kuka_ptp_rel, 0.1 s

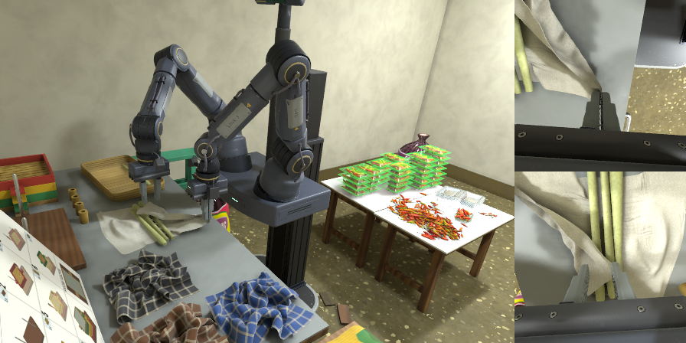R joints -24 50 12 85 -31 61 -43, 479 25 858, -1 0 -100, 100 6 -1, 30. L joints -4 24 8 126 -37 40 -50, 355 157 828, -1 0 -100, -100 5 1, 2. Torso joints 446. Base. Camera 836 997 1390, -57 -72 -39, -80 59 7

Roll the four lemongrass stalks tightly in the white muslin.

R: PTP_REL {A1 -0.68, A2 1.03, A3 0.07, A4 -1.58, A5 0.12, A6 0.65, A7 0.25}
L: PTP_REL {A1 -0.04, A2 0.00, A3 0.00, A4 0.01, A5 -0.01, A6 0.01, A7 0.05}
L: GRIP(2.9)
